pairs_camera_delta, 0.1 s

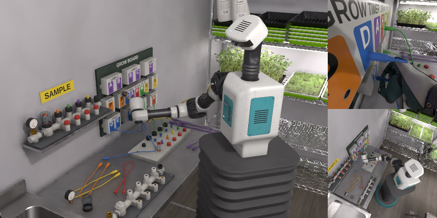R -177 58 2017, -44 64 63, 58 -33 75, 1, tips 15 35 107, 18 55 109, 6 46 62, -10 44 56, -22 42 51. Base. Camera 975, 0 -92 -40

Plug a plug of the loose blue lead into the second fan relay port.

position x=-4 y=-3 z=+1 rotation rx=+0.1 ry=-0.6 rz=-0.2 grip=-1 thumb thumb_x=+6 thumb_y=+25 thumb_z=-18 index index_x=+6 index_y=-24 index_z=-20 middle middle_x=+0 middle_y=+0 middle_z=+0 ring ring_x=+0 ring_y=+0 ring_z=+0 little little_x=+0 little_y=+0 little_z=+0 | base forward=+0 left=+0 turn_left=+0.0
